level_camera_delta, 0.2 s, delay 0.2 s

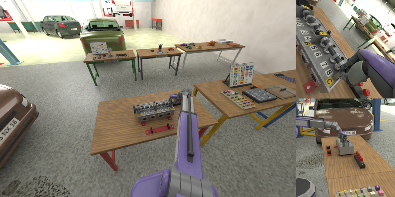R 250 718 742, 0 100 1, -60 -1 80, 4, tips 16 38 121, 24 56 121, 6 59 123, -8 31 76, -17 31 67. Base. Camera 905, 0 67 75, 100 0 0

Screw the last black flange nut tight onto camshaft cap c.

R500499500500543500496t501517493i498493498m500490495r500499494l502498494 B500500500
